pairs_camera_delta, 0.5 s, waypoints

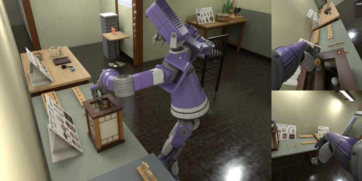R 183 -378 1825, -30 93 22, -95 -32 6, 38, tips 15 20 124, 23 73 126, 6 73 125, -10 40 66. L -240 52 1458, 2 87 49, 81 28 -52, 20, tips 15 -29 124, 24 -64 125, 6 -64 126, -10 -43 56. Base. Camera 1095, -2 -86 -51

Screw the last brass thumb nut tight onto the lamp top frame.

R: position x=+1 y=+0 z=+0 rotation rx=+0.0 ry=+0.9 rz=+0.2 grip=+1 thumb thumb_x=-1 thumb_y=+0 thumb_z=+0 ring ring_x=+0 ring_y=+0 ring_z=+0 | L: position x=+0 y=+0 z=+0 rotation rx=+1.5 ry=+34.5 rz=+19.8 grip=-14 thumb thumb_x=+1 thumb_y=-14 thumb_z=-5 index index_x=-1 index_y=+7 index_z=-2 middle middle_x=+0 middle_y=+7 middle_z=-3 ring ring_x=+0 ring_y=+0 ring_z=+0 | base forward=+0 left=+0 turn_left=+0.0
